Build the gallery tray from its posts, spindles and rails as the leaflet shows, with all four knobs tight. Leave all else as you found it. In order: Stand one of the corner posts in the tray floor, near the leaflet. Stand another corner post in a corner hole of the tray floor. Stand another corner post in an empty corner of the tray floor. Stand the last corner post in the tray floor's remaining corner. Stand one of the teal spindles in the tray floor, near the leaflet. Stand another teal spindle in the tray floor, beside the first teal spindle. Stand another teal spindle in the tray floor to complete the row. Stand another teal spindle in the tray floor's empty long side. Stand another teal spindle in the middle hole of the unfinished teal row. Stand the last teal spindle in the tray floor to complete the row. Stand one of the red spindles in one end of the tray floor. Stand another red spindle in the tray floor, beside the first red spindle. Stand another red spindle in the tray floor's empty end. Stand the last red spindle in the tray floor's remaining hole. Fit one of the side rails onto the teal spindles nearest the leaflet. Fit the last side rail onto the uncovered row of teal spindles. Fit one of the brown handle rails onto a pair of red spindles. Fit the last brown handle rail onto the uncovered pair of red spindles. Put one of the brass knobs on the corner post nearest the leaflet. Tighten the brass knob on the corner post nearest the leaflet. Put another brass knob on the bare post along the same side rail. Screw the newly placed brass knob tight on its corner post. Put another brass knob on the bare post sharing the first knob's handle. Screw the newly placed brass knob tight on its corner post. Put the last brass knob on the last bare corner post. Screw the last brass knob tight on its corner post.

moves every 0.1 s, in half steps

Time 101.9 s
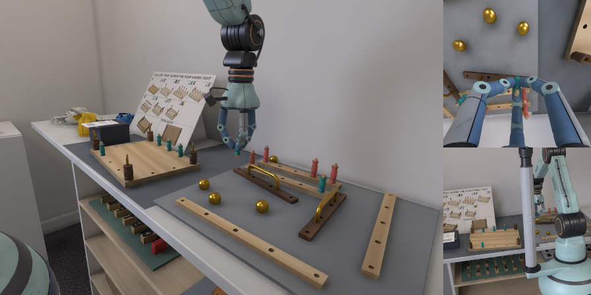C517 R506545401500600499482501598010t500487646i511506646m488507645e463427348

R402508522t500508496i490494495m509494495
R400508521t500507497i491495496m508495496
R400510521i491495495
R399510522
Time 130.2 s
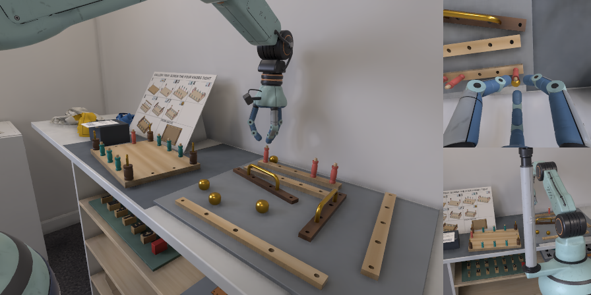C517 R532549429499600499482500598025t500480646i518510647m482510646e479458367

hold
R500502500500500500500
hold
R500500500
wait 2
R500514500
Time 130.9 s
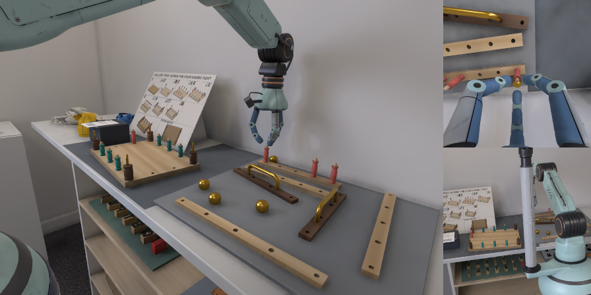C517 R533550429499600499482501598025t500480646i518510647m482510646e479458367

R500528500
R500534500
R500532500
R500526500
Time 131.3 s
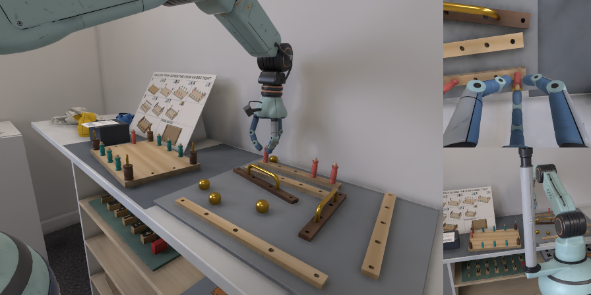C517 R533556429499600499482501598025t500480646i518510647m482510646e480461368

R500520500
R500510500
hold
R500500500
hold
Rt500504500i495497500m504498500
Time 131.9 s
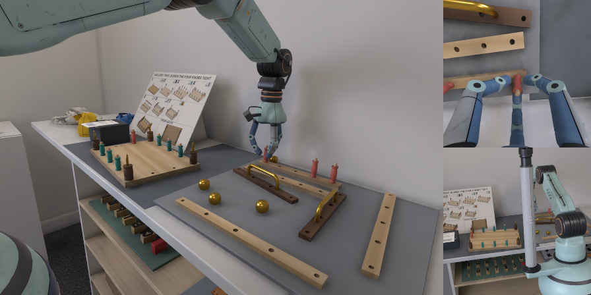C517 R533559429499600499482501598025t500480646i518510647m482510646e480463368

hold
Rt500504500m504498500
Rt500504500i495497500m504498500
Rt500504500i495497500m504498500
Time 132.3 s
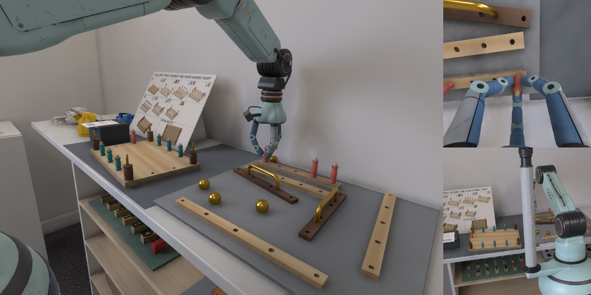C517 R533559429499600499482501598015t500484646i513507647m486508646e480462368

Rt500504500i495497500m504497500
Rt500501500i498499499m501499500
R500498500t500504498i493496496m506496497
R500494500t500508495i488493492m511494493
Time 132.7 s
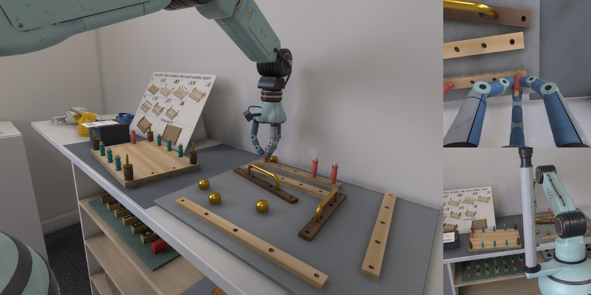C517 R533559429499600499482501598012t500486647i511506647m488507647e480462368

R500480500t500511494i486492491m514492491
R500468500t500510495
R500468500
R500476500t500506497i491495495m508495495
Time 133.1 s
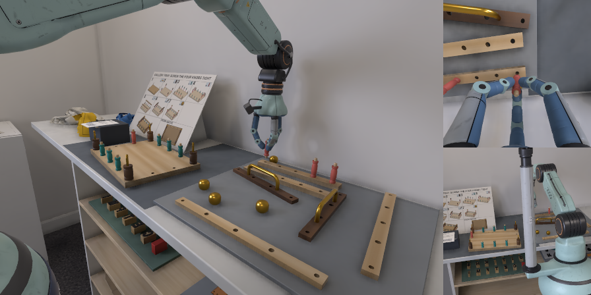C517 R533554429500600499482501598009t500487646i510505646m489506646e480460367

R500486500
hold
hold
hold
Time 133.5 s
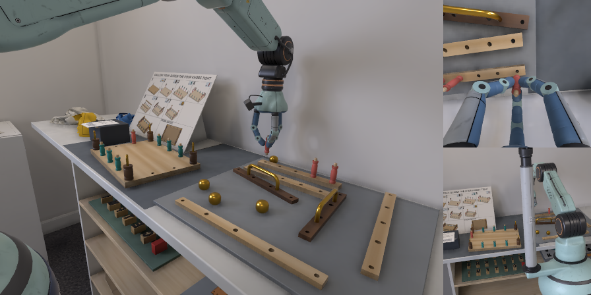C517 R533551429499600499482501598010t500486646i510506646m488506646e479459367

R478492505
R451482510500498500500
R424482516500494500500
R402490522500494500500
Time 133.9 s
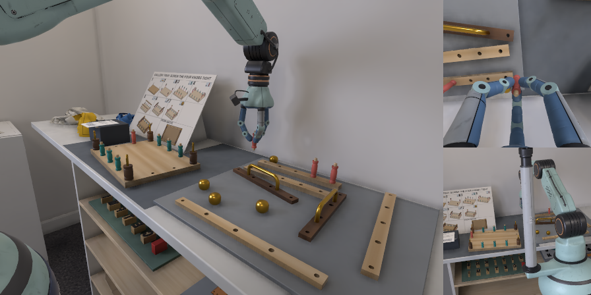C517 R521549432500600499479501598010t500486646i510506646m488506646e474453367

R394492524500494500500
R394492524500494500500
R394492524499494502500t500508496i490494494m510495495
R391492524499494502500
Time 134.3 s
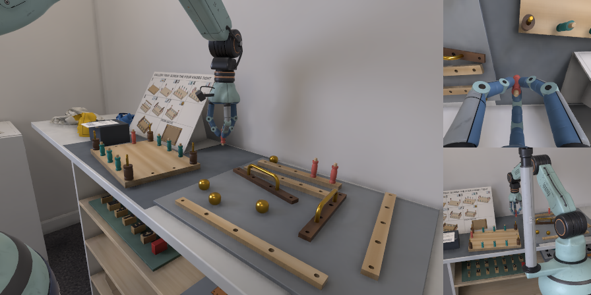C517 R497547438500600499475501597010t500486646i510505646m489507646e463444369

R394492524499494502500i489494493
R394492524500494500500t500509496i488494493m511494494
R395492525502494501500i488493493m512493494
R394494524501492503500
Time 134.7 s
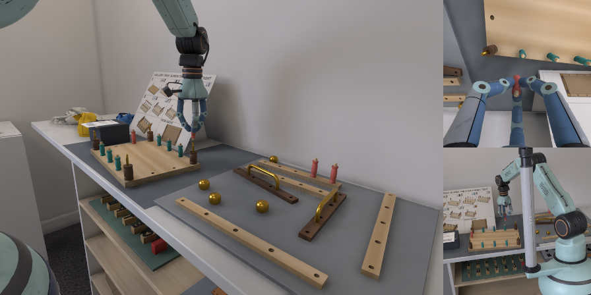C517 R474545443500600499470501596009t500487646i510505646m489507646e452440370

R394492524499492502500
R394492524499494502500t500510495i487493492m512493493
R394492524500494500500t500508496i489494494m510494494
R395492525500494500500t500507497i490495495m509495495
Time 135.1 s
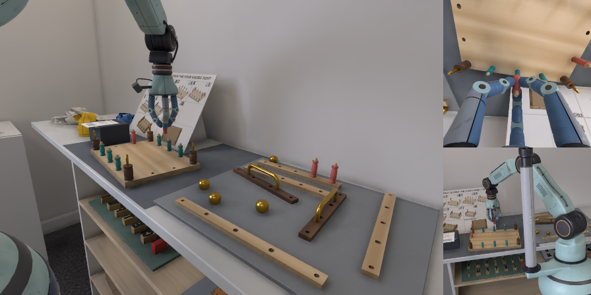C517 R453544448501600499466501594009t500487646i510505646m489506646e441438372

R395492525501494503500i491496495m508495495
R393492525501494503500
R394492524500494500500i490495495m509495495
R394496524500494500500
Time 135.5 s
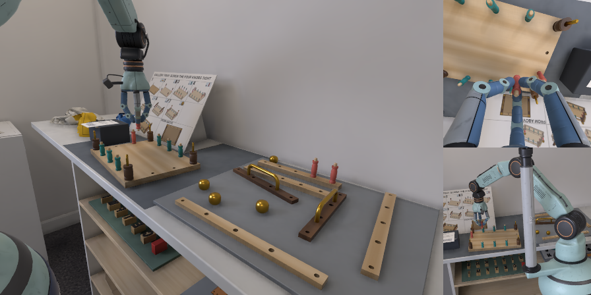C517 R427542454501600499461501592010t500487646i510506646m488507646e431440375

R396506523501494503500
R402520522501494503500
R430544518500494500500
R463560510
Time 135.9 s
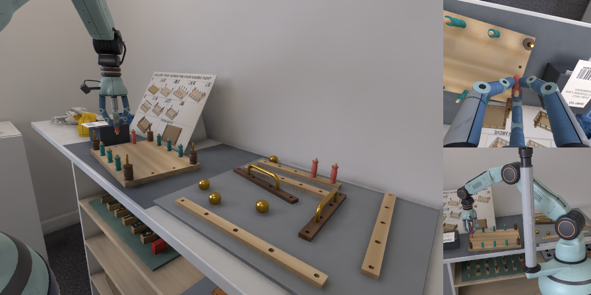C517 R409549458501600499457502590010t500487646i510506647m489507646e421446380

R483554504
R496538500
R500518500
R502506501
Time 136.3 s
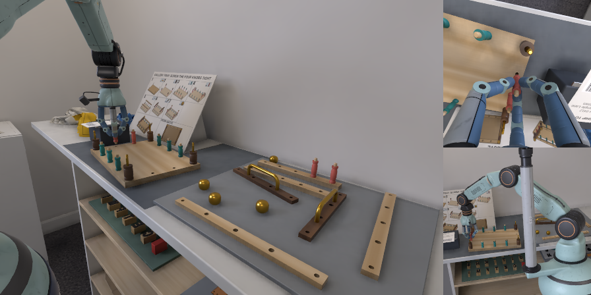C517 R408555459500600499457501590010t500487646i510506647m489507646e420450383

R502500501502500501500
hold
hold
hold
R500508500
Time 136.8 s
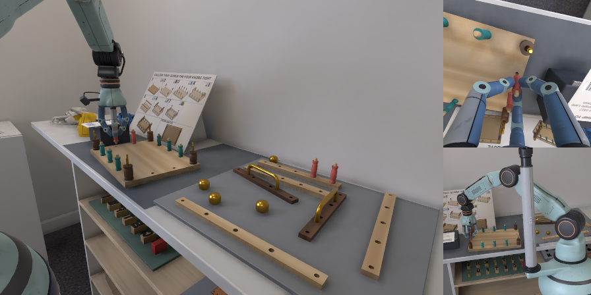C517 R408555459500600500457500590010t500487646i510506647m489507646e420450383

R500514500
R500514500
R500512500
R500512500
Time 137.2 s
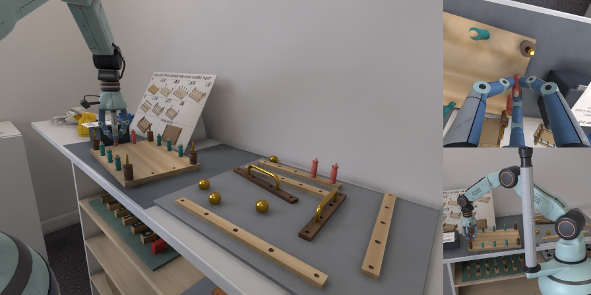C517 R408558459500600499457501590010t500487646i510506647m489507646e420451384

R500512500
R499508502
hold
Rt500508496i489494494m509494495
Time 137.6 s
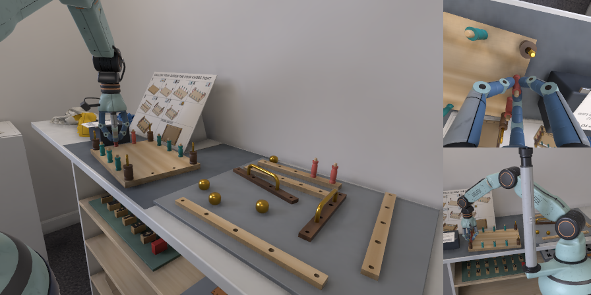C517 R408560459500600500457500590010t500487646i510506646m489507646e420452384

Rt500509496i488494493m511493494
Rt500507497i490495495m509495496
Rt500502499i497498499m503498499
Rt500499500i501501500m499501500
R500502500t500497500i503502500m497502500
Rt500495500i504503500m495503500
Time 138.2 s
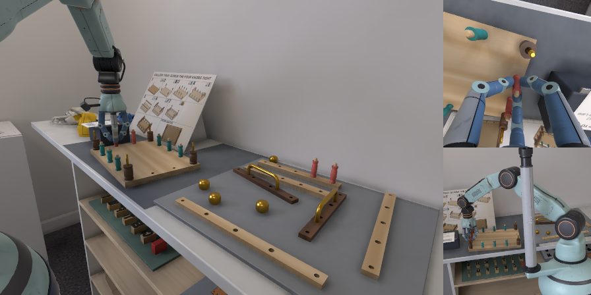C517 R408560459500600500457500590013t500485646i512506647m487507646e420452384

Rt500493500i507504500m494503500
Rt500496500m496502500
Ri503502500
R500496500
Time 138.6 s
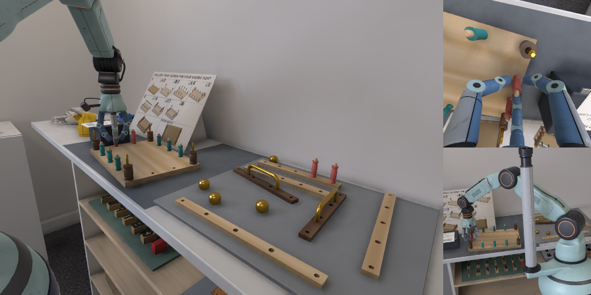C517 R408560459500600500457500590025t500479646i518510647m482510646e420452384

R503472499
R507448497
R528430489500502500500
R553428479
